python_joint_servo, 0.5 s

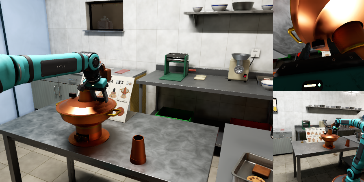R joints -22 -13 107 1 63 -4, 565 210 234, 36 17 -92, -43 90 0, 56. Camera 14 -687 591, 64 72 -29, 75 -66 0
arm.servo_j([-0.386, -0.234, 1.865, 0.021, 1.102, -0.066])
arm.gripper.move(0.056)

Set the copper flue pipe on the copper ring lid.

arm.servo_j([-0.373, -0.251, 1.811, 0.020, 1.169, -0.060])
